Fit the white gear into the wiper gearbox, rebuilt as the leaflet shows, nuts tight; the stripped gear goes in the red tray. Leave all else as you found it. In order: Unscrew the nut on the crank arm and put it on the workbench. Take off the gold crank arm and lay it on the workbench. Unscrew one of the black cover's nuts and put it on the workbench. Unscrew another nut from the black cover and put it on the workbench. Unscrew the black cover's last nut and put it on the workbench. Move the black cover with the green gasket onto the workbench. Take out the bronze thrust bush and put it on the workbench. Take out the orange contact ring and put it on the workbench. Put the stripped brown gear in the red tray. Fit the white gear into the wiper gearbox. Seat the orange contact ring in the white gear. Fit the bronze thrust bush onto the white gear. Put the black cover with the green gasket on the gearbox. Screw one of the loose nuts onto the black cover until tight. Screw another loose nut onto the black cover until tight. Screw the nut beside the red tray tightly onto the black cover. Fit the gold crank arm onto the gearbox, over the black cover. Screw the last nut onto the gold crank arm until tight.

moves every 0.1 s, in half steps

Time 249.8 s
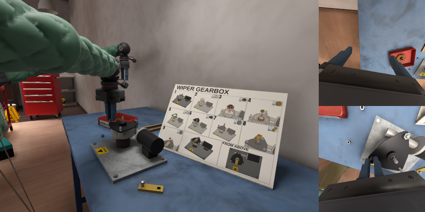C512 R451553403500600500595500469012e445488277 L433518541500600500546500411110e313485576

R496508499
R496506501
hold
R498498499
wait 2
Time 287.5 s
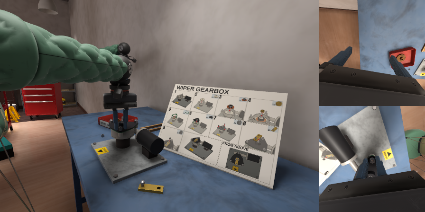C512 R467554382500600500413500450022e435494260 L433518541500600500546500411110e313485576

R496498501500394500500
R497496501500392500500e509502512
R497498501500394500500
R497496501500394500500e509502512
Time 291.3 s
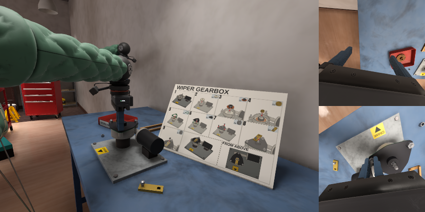C512 R467554382500600500467500595012e435493260 L433518541500600500546500411110e313485576

R499496502501606498500
R500498500501606498500
R498498499500606500500e507494511
R498498499500606500500
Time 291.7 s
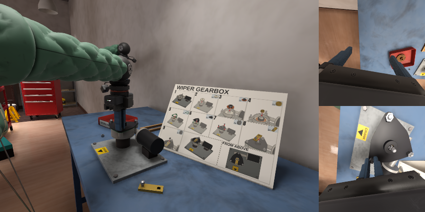C512 R467554382500600500545500589012e434491260 L433518541500600500546500411110e313485576

R498498499498608499500
R498496499498606499500e509496512
R498496499500598500510
R498496499500564500500
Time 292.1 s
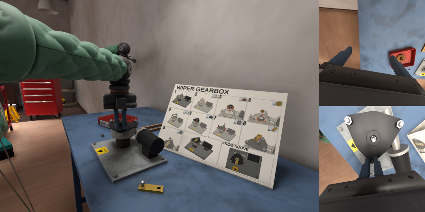C512 R467554382500600500592500539012e434491260 L433518541500600500546500411110e313485576

hold
hold
R497498501500492500500e508492513
R497498501500456500500e508494513
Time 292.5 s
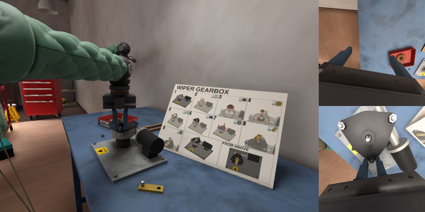C512 R467554382500600500597500523022e434490260 L433518541500600500546500411110e313485576

R497496501500416500500
R497496501500396500500
R498496499500392500500e509500512
R498496499501392498500
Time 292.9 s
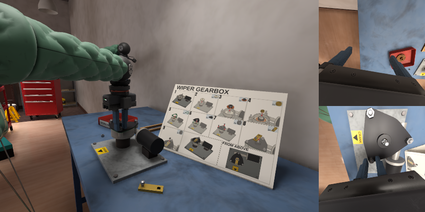C512 R467554382499600500558500581022e434491260 L433518541500600500546500411110e313485576

R497496501501394498500
R496498501500392500500e509506510
R496498501500392500500
R497496501500394500500e509500512
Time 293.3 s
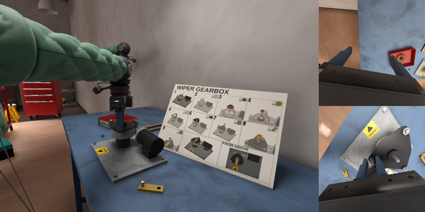C512 R467554382500600500482500598022e434492260 L433518541500600500546500411110e313485576

R498496499500394500500
R498496499500394500500
R497496501500394500500e509504510
R497498501500392500500
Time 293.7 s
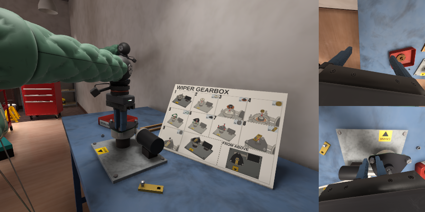C512 R467554382500600500417500556022e435493260 L433518541500600500546500411110e313485576

R497496501500392500500e507498509
R498498499500394500500
R497496501500392500500
R496498501500394500500e508506507
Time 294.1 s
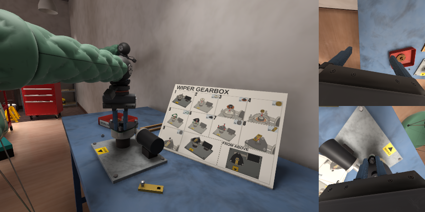C512 R467554382500600500402500478022e435494260 L433518541500600500546500411110e313485576

R496496499500394500500
R498496499500392500500e507502509
R497498501500394500500
R497496501500394500500e509502512
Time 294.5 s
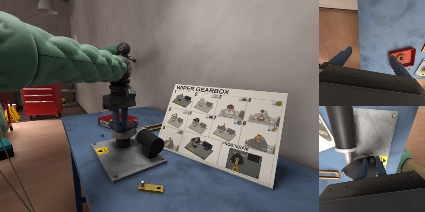C512 R467554382500600500448500415022e435495259 L433518541500600500546500411110e313485576

R497498501500392500500
R497496501500394500500
R496496499500396500500e509504512
R498496499500392500500
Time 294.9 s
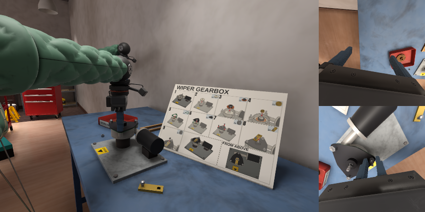C512 R467554382500600500516500401022e435496259 L433518541500600500546500411110e313485576

R497496501500400500500e509500512
R497498501500438500500
R497496501500480500500
hold
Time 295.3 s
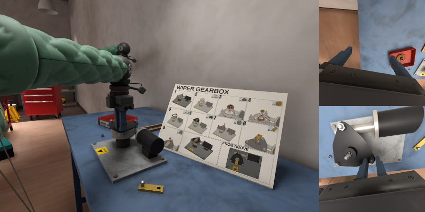C512 R467554382500600500567500426022e435496259 L433518541500600500546500411110e313485576

R498496499500500500486
hold
hold
hold
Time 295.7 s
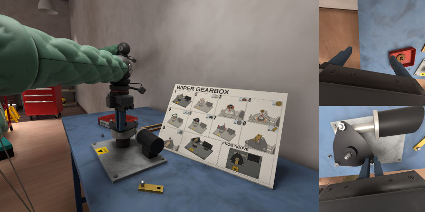C512 R467554382500600500568501426012e435496259 L433518541500600500546500411110e313485576

hold
R498498499498500499495
hold
hold
R498498499501544498500
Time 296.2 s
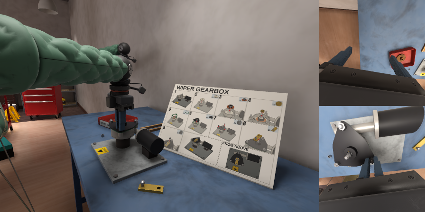C512 R467554382500600500565500424012e435496260 L433518541500600500546500411110e313485576

R498498499501590498500e507496511
R498498499500608500500
R498498499500606500500
R497498501500606500500e507492511
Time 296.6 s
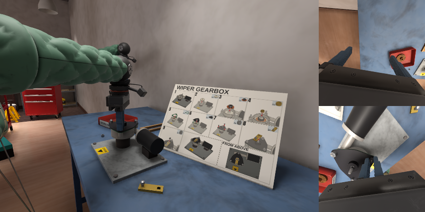C512 R467554382500600500491500400012e435496259 L433518541500600500546500411110e313485576

R497498501500604500500
R497498501500606500500
R497498501500608500500e507496509
R497498501500606500500
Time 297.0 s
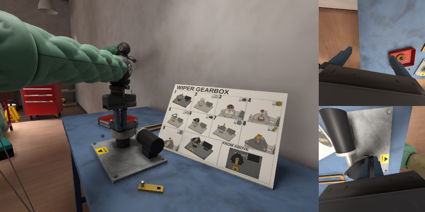C512 R467554382500600500422500437012e435495259 L433518541500600500546500411110e314485576

R497498501500608500500
R497498501500608500500e507494511
R497498501500608500500
R497498501500604500500
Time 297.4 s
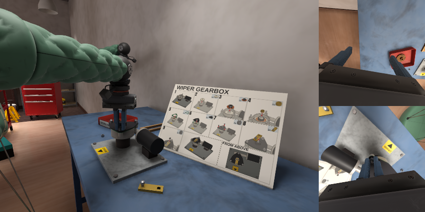C512 R467554382500600500401500513012e434494259 L433518541500600500546500411110e314485576

R497498501498606499500e509494512
R497498501498608499500
R497498501501608498500
R497498501501606498500e507494511
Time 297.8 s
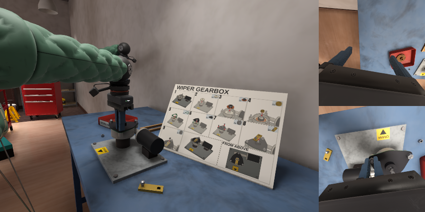C512 R467554382500600500433500574012e434493260 L433518541500600500546500411110e314485576

R497498501500606500500
R499498502500606500500
R499498502500606500500e508492513
R500498500500608500500
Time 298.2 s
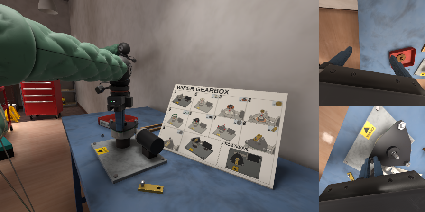C512 R467554382500600500517500598012e434492260 L433518541500600500546500411110e313485576

R498498499500606500500
R498498499498606499500e509496512
R498498499498606499500
R498498499500608500500e506488513
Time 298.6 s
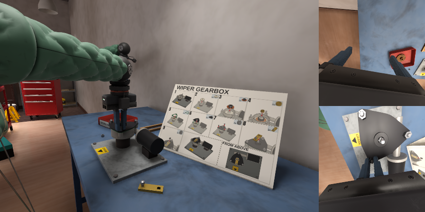C512 R467554382500600500583500556012e434491260 L433518541500600500546500411110e313485576

R498498499500598500510
R498498499498562499500
R498498499498520499500
hold
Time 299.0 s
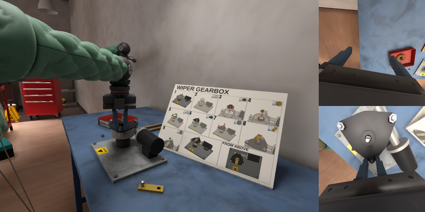C512 R467555382500600500598500521022e434490260 L433518541500600500546500411110e313485576

R497496501500492500500
R497496501500454500500
R497496501500412500500e509504510
R498496499500392500500
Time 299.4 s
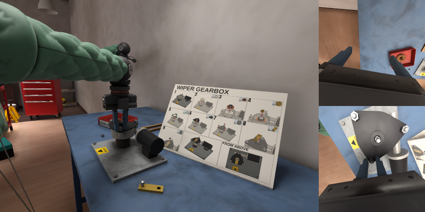C512 R467554382500600500579500561022e434491260 L433518541500600500546500411110e313485576

R497496501501388498500e507502509
R496498501500388500500
R496496501500390500500
R498496499500388500500e507504509
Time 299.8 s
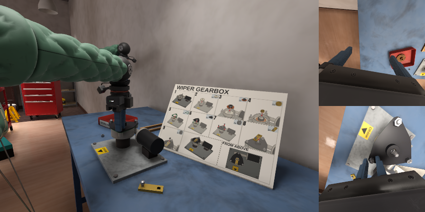C512 R467555382500600500507500600022e434492260 L433518541500600500546500411110e313485576

R498496499500388500500
R497496501500390500500e509500512
R497498501500390500500
R497496501500388500500
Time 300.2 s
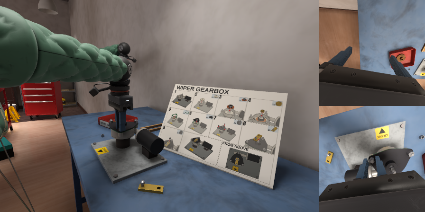C512 R467554382500600500431500572022e435493260 L433518541500600500546500411110e313485576

R498498499500390500500e507504509
R498498499500388500500
R497496501500388500500e507500509
R496496501500388500500
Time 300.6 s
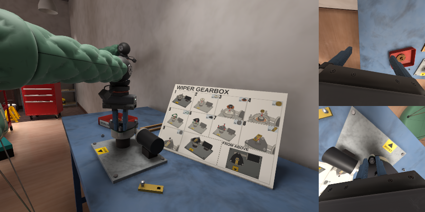C512 R467554382500600500400500497022e435494260 L433518541500600500546500411110e313485576

R497494501500388500500
R498498499499390502500e509504510
R498498499500388500500
R496498501500390500500
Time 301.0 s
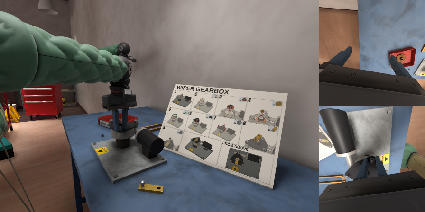C512 R467555382500600500435500424022e435495259 L433518541500600500546500411110e313485576

R496498501500398500500e507502509
R497496501500434500500
R497496501500476500500
R497496501
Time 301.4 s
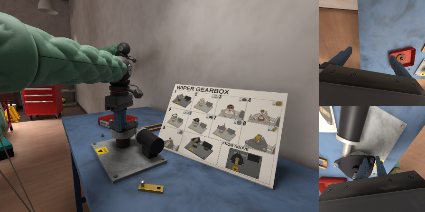C512 R467555382500600500470500405022e435495259 L433518541500600500546500411110e313485576

R498496499500500500478
hold
hold
hold
hold
